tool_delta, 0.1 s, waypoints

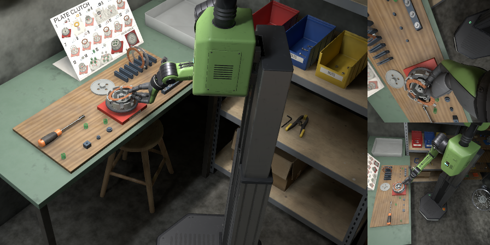R -161 1353 1594, -94 28 19, 30 95 6, 0, tips 16 38 125, 23 53 125, 6 48 123, -10 43 55. Base. Camera 2317, 3 69 73, 100 -4 0

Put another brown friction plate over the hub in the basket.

R503504502500500500501t500498499i501503500m499503500r500500500 B500500499
